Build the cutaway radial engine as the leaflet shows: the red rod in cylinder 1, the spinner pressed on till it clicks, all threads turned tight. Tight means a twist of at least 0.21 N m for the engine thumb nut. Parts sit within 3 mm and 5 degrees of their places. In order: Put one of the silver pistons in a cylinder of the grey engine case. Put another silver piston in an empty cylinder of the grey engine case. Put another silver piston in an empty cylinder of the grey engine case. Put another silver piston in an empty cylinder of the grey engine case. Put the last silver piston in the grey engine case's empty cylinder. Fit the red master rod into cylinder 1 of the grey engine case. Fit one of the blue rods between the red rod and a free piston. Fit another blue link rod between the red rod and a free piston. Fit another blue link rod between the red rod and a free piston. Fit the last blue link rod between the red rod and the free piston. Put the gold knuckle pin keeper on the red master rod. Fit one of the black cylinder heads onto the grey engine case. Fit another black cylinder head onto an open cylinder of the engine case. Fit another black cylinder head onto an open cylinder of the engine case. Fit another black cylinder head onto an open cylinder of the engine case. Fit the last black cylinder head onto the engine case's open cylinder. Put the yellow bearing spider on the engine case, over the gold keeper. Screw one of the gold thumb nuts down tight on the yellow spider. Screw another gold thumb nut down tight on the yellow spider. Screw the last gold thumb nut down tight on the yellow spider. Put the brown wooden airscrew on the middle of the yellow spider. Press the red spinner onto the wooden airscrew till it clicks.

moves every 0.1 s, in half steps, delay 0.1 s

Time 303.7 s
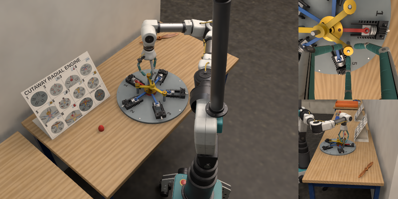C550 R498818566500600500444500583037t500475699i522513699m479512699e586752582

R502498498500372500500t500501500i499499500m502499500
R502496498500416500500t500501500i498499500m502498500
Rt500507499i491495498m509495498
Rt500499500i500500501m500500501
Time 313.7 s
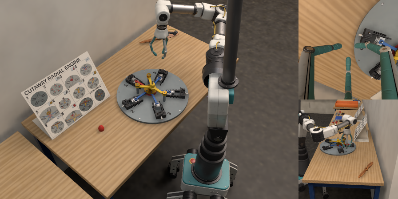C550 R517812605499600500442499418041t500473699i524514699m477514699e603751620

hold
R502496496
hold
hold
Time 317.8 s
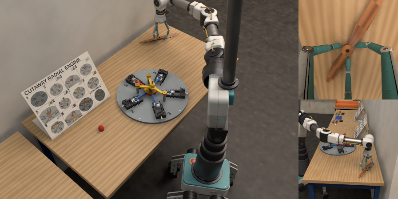C550 R517837679500600500535500406045t500471699i525514699m475514699e586758621

Rt500504500i496498500m504498500
Rt500504500i496498500m504498500
Rt500499500i496498500m504498500
Rt500499500i496497500m504497500
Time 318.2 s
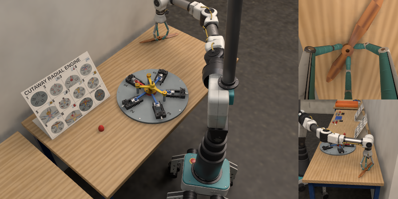C550 R517837679500600500535500406035t500475699i520512699m480512700e586758621

Ri496497500m504497500
Ri496497500m504497500
Ri496497500m504497500
Ri499499500m501499500
Rt500506499i494496498m506497498
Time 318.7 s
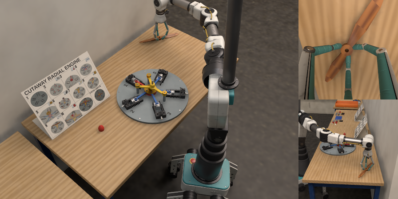C550 R517837679500600500535500406031t500473700i517510700m483509700e586758621

Rt500511497i488493495m512494495
Rt500514496i484490494m516491494
hold
Rt500512497i484490494
Rt500507499i489493496m510494497
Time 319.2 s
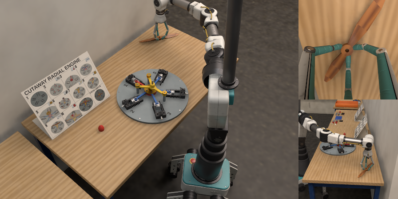C550 R517837679500600500535500406028t500475699i516510700m485509699e586758621

hold
Rt500508498
Rm511495496
hold
R502490496
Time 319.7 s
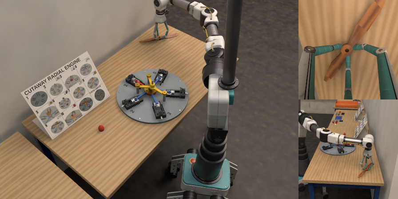C550 R517837679500600500535500406028t500475699i516510700m485509699e586758621

R502478496
R502454494502498500500
R502422490
R501396478500496500500
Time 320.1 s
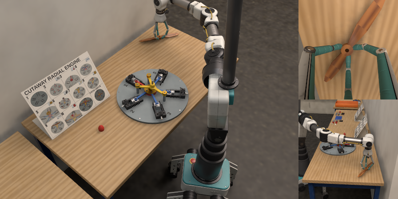C550 R517833679500600500535500406028t500475699i516510700m485509699e587757621

R499378460500492502500
R498378436500488500500
R496384412500486500500
R493400388500484500500t500509498i488491495m512494496
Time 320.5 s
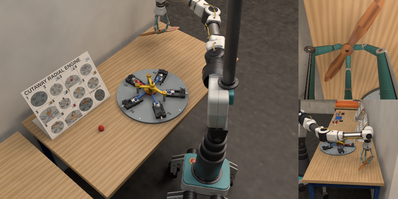C550 R516816673500600500540500408028t500475699i516510700m485509699e591754621

R490416370500482500500t500511497i486490494m514493495
R490436356500480500500t500512497i484489494m515492495
R490452346498480498500
R489468338498480498500e518500499
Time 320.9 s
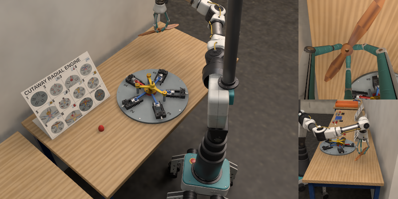C550 R514804656499600501547501412028t500475699i516510699m485509699e595752621

R489482334498480498500e510504502
R487490334498480500500e502504500
R487494334498480500500e492504504
R487496334496480500500
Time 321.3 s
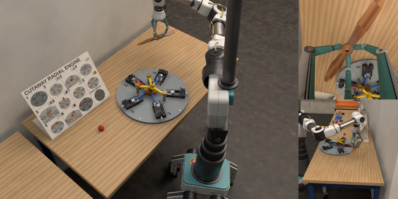C550 R512800630500600502557501418028t500475699i516510699m485509699e598751620

R487498334496478500500
R487500334498478500500
R487498334498478500500
R487498334498480498500
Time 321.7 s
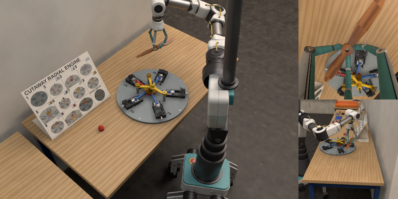C550 R510800601500600501567501426028t500475699i516510699m485509699e591753621

R487498334498480498500
R487500334498480498500e402506499
R489502334498480500500e392504491
R489504336498482500500
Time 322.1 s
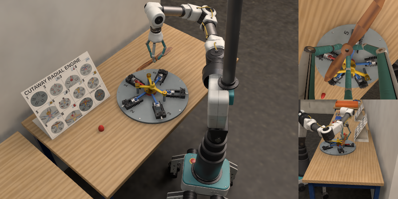C550 R507800575500600501575500434028t500475699i516510699m485509699e575754621

R490508340498486500500
R490512360498490500500
R493518390
R498518426
